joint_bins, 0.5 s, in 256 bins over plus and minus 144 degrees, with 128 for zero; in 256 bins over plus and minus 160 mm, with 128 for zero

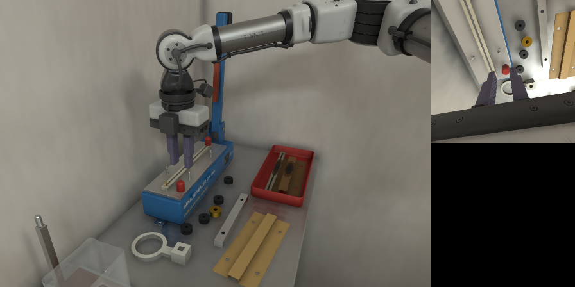R joints 38 105 -99 96 -76 80 126, 770 81 137, 1 -1 -100, -94 -33 -1, 24. Torso joints 688. Base. Camera 345 405 428, 64 -64 -43, -71 -71 0

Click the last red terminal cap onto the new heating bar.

127 127 127 129 127 127 128 55 128 128 128 128
